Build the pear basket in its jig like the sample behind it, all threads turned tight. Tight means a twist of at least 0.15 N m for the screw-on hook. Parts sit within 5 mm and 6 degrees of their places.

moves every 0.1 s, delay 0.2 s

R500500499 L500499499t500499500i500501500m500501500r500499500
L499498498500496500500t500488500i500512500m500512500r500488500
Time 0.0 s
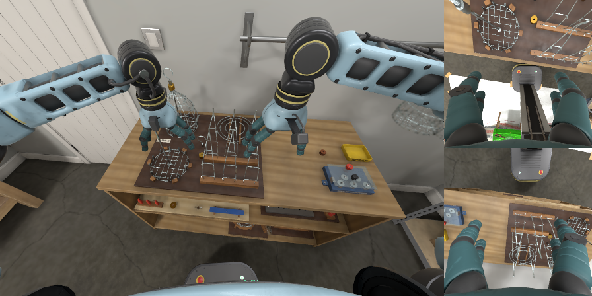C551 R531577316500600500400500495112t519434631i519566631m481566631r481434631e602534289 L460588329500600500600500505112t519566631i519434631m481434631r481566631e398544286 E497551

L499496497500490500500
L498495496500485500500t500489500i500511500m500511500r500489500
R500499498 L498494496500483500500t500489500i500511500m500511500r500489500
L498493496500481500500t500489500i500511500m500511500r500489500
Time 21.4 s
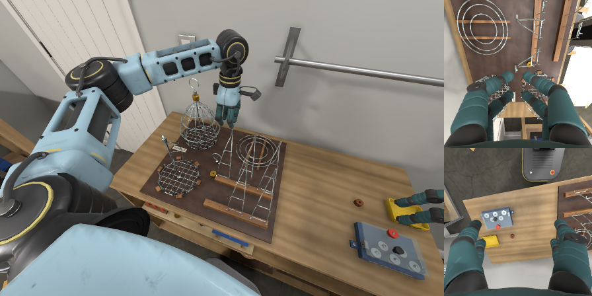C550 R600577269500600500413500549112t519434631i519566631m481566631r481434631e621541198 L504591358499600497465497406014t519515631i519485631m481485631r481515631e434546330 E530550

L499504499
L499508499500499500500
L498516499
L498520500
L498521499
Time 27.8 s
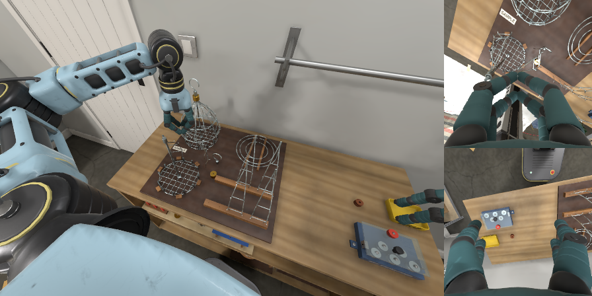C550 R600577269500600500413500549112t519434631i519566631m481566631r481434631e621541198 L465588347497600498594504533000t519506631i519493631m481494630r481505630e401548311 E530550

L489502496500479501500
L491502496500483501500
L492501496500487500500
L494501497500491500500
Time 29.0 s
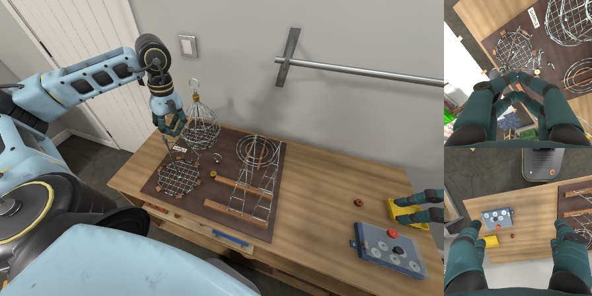C550 R600577269500600500413500549112t519434631i519566631m481566631r481434631e621541198 L459589345497600497577504564000t519506631i519493631m481494630r481505630e397549307 E530550

hold
L500501498
L500501498
L500501498
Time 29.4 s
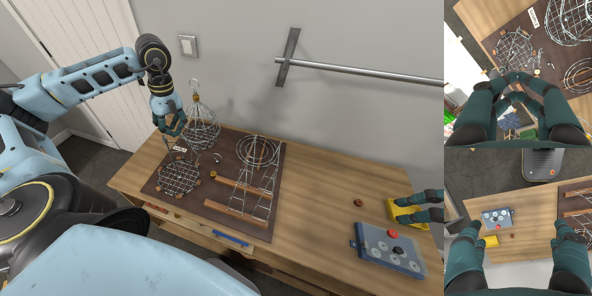C550 R600577269500600500413500549112t519434631i519566631m481566631r481434631e621541198 L460590345497600497577504564000t519506631i519493631m481494630r481505630e397549307 E530550

L500501498
L500501499500500501500
L500502499
L500503499
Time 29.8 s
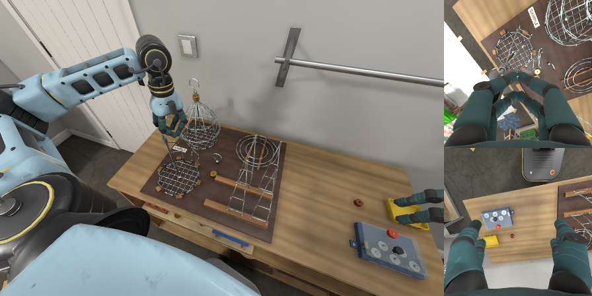C550 R600577269500600500413500549112t519434631i519566631m481566631r481434631e621541198 L460590345497600497577504564000t519506631i519493631m481494630r481505630e397549307 E530550

L500505499
L499506498
L499507499
L500507499
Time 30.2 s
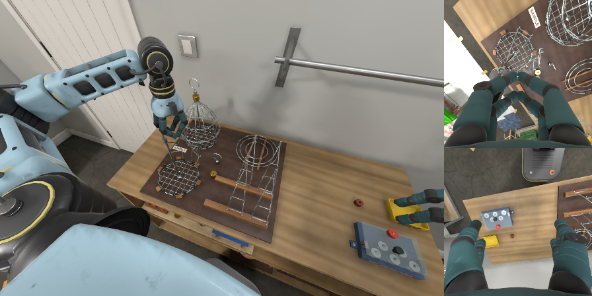C550 R600577269500600500413500549112t519434631i519566631m481566631r481434631e621541198 L460592345496600497577505564000t519506631i519493631m481494630r481505630e397549307 E530550

L500506499
L500504498
hold
hold
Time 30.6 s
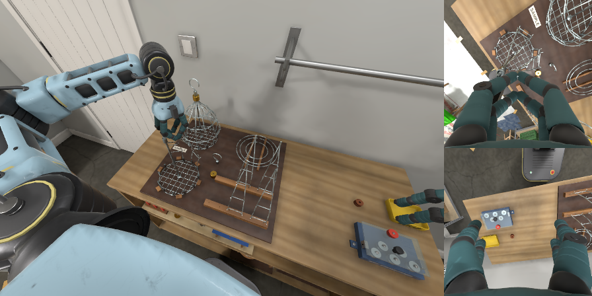C550 R600577269500600500413500549112t519434631i519566631m481566631r481434631e621541198 L460594345496600497577505564000t519506631i519493631m481494630r481505630e397549307 E530550

hold
Lt500491496i500514493m500513494r500487494
Lt500497499i500505498m500505498r500496498
Lt500501500i500499500m500499500r500501500
Lt500503500i500497500m500497500r500503500
Lt500505500i500495500m500495500r500505500
Lt500508500i500493500m500494500r500507500
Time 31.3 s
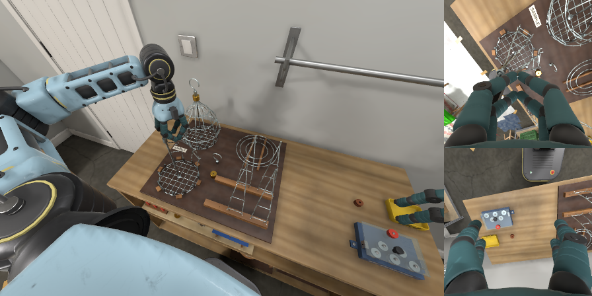C550 R600577269500600500413500549112t519434631i519566631m481566631r481434631e621541198 L460594345496600497577505564000t519507631i519491631m481493631r481507631e397549307 E530550

Lm500494500
Lt500504500i500497500r500505501
hold
Lr500502500
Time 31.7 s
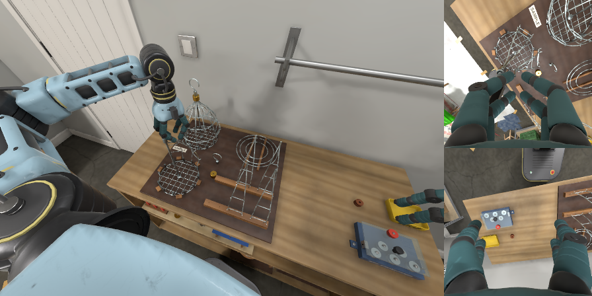C550 R600577269500600500413500549112t519434631i519566631m481566631r481434631e621541198 L460594345496600497577505564014t519515631i519485631m481486631r481513631e397549307 E530550

hold
L500500500
L501500500
hold
L501498500
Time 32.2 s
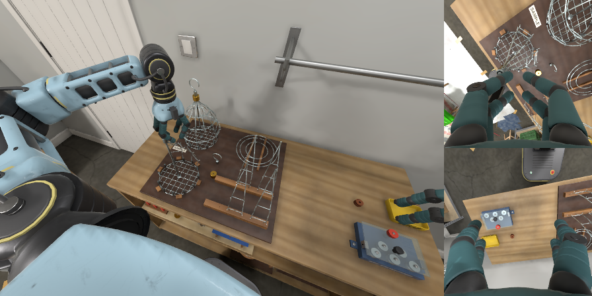C550 R600577269500600500413500549112t519434631i519566631m481566631r481434631e621541198 L460594345496600497577505564014t519515631i519485631m481485631r481515631e397549307 E530550

L501495500
L501489500
L501481499500499500500
L505474497500498500500
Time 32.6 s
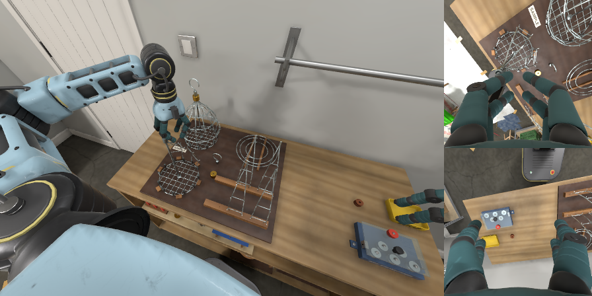C550 R600577269500600500413500549112t519434631i519566631m481566631r481434631e621541198 L460593345496600497577505564014t519515631i519485631m481485631r481515631e398549308 E530550

L521473490500494500500e513492513
L541478482500490500500e524489524
L559487475501486500500e536486532
L569496472501484499500
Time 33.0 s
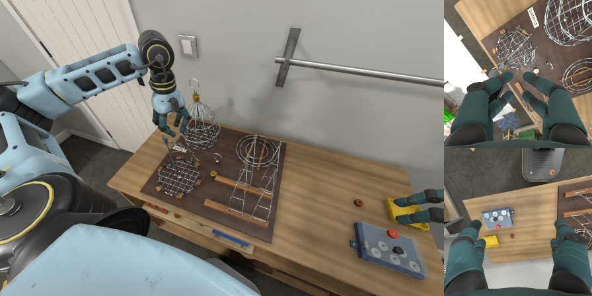C550 R600577269500600500413500549112t519434631i519566631m481566631r481434631e621541198 L464586344496600497574505567014t519515631i519485631m481485631r481515631e402547312 E530550

L574503470500483499500
L574507469500482499500
L574510468500482499500
L573512468500482498500
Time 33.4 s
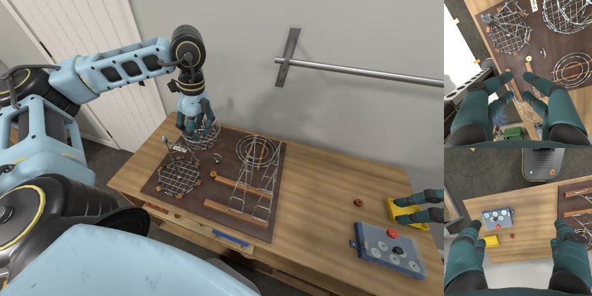C550 R600577269500600500413500549112t519434631i519566631m481566631r481434631e621541198 L490585334496600497559504581014t519515631i519485631m481485631r481515631e417543324 E530550

L570513470500483498500
L564513473500484498500e560497513
L550511479501488498500
L535508484501491498500
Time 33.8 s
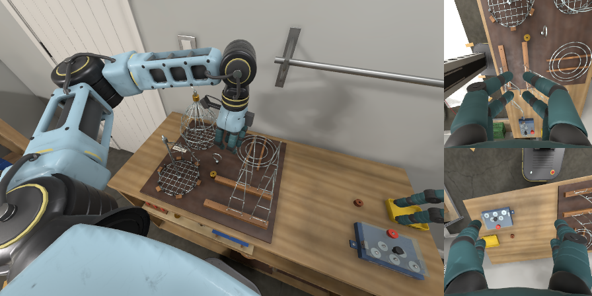C550 R600577269500600500413500549112t519434631i519566631m481566631r481434631e620541198 L511588325497600497543504590014t519515631i519485631m481485631r481515631e439542331 E530550

L518504491
L507502496
hold
hold
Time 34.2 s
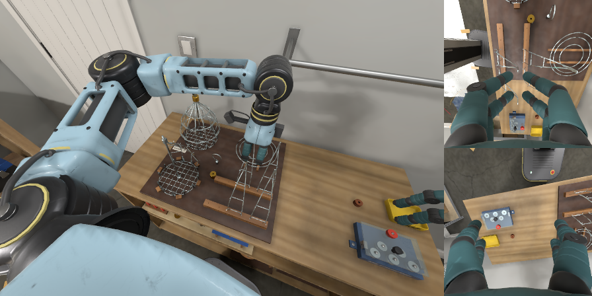C550 R600578269500600500413500549112t519434631i519566631m481566631r481434631e620541198 L522591321499600498534503594014t519515631i519485631m481485631r481515631e447542332 E530550

hold
hold
L499503499
L498508498499500500500
L498516498
